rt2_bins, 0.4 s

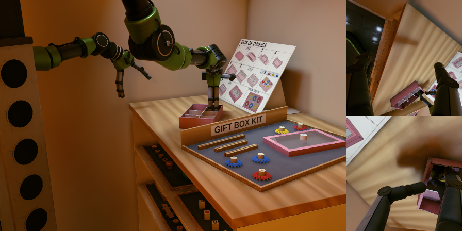R 698 -179 47, 26 14 -96, -85 -45 -29, 33, tips 0 27 115, 12 87 141, -12 67 147. L 573 130 109, 33 -17 -93, 88 -29 37, 126, tips 0 75 146, 12 -74 147, -12 -74 147. Base. Camera -574 -872 413, 78 55 -28, 57 -82 -3

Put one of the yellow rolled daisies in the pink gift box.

0 128 128 128 128 128 128 181 128 128 128 128 134 124 128 125 128 128 128 128 128 128 128 0 128 128 128 128 128 128 128 128 128 128 128 128
